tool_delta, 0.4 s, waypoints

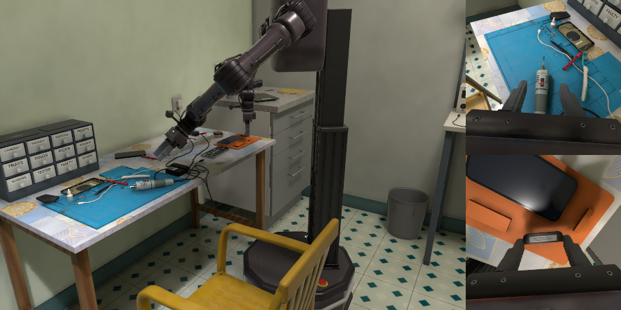R 68 556 1956, 0 100 1, 4 -1 100, 63. L -298 467 1351, -70 65 -30, -38 1 93, 52. Base. Camera 603, -1 33 94, 100 2 0

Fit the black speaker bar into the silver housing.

R534461495500499560496 L500500500 B500500500
